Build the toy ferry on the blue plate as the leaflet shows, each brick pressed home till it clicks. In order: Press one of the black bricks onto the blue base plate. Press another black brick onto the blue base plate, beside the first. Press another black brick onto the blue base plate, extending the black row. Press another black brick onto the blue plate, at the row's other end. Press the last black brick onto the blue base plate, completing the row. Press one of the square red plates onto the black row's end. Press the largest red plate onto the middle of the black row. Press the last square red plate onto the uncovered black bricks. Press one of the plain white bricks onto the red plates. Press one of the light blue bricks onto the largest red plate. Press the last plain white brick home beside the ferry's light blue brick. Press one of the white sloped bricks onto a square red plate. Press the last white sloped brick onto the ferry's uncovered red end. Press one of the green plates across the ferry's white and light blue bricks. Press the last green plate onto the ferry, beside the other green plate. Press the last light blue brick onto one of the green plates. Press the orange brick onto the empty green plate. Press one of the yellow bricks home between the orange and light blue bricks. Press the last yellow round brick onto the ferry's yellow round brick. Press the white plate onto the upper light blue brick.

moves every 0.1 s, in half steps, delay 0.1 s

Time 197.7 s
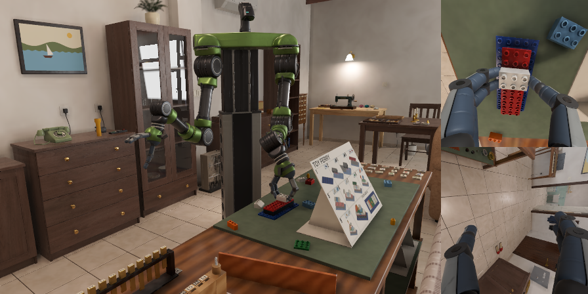C512 R410576580453552429470415457126t500425646i512574647m488574647e471576675 L563624570498600501575502433041t500529644i512470646m488470646e576562664

L503528505501500502500
L504526507t500474491i500521495m500521495
hold
hold
L503510505
L502498503t500481494i500516497m500516497
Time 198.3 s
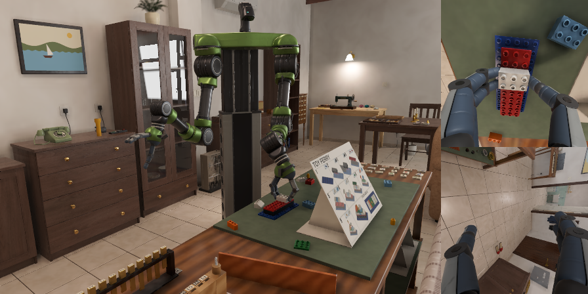C512 R410576580453552429470415457126t500425646i512574647m488574647e471576675 L563625570497600501575502433041t500528644i512470646m488470646e576562663

L502496503t500493498i500506499m500506499
Lt500501500i500499500m500499500
Lt500502500i500499500m500499500
Lt500503500i500498500m500498500
Lt500504500i500497500m500497500
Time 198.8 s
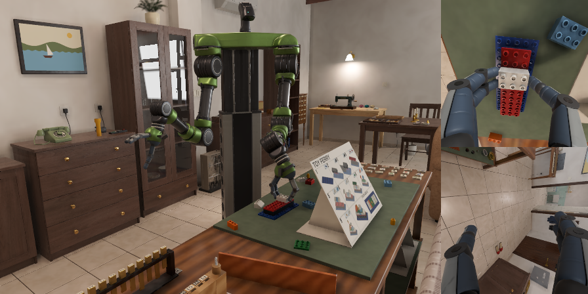C512 R410576580453552429470415457126t500425646i512574647m488574647e471576675 L564624570497600502575503433046t500530644i512467646m488467646e576562664

Lt500508501i500495500m500495500
L501498502i500496500m500496500
hold
hold
hold
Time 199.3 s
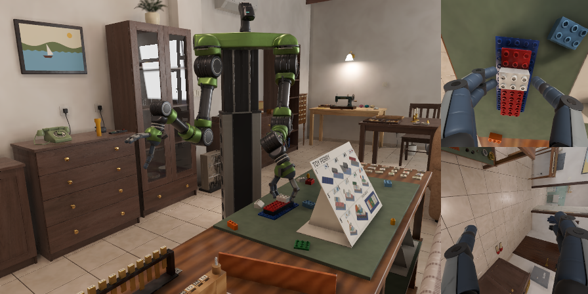C512 R410576580453552429470415457126t500425646i512574647m488574647e471576675 L563624570498600502575503433058t500538645i512463646m488463646e576562664

hold
L501494502
L501478502
L508462504500498500500
L536456517502484503500
L569462535504468507500
L605474552504452509500
